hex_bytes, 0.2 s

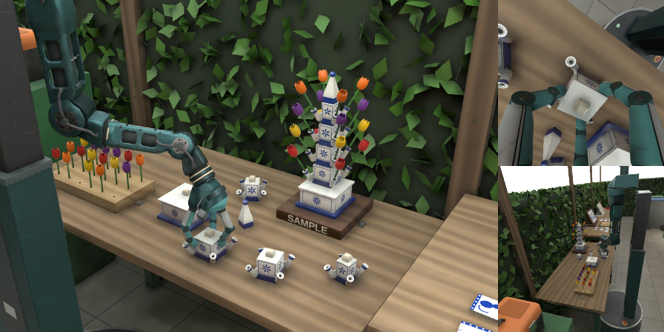R -107 782 1162, 0 100 0, -82 0 57, 60, tips 0 -35 152, 36 21 153, -35 20 152. Base. Camera 836, -1 45 89, 100 1 0

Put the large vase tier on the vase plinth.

8008007B8800800800B3280083F7EC7B97D87E88477DE7EA800800800
